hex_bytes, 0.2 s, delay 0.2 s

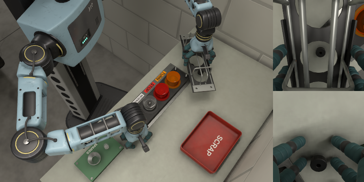R -46 911 305, 0 100 0, -89 0 -46, 36, tips 19 -26 131, 19 26 131, -19 26 131, -19 -26 131. L 212 824 621, -1 100 0, -100 -1 -8, 86, tips 19 51 132, 19 -51 132, -19 -51 133, -19 51 132. Base. Camera 927, -5 87 50, 100 5 0

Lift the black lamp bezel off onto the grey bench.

7FD7FC7FE800800800AD080080080080080080080080080080080080076769083E7FD7FF66A5D2800800800800800800800800800800800800800800800
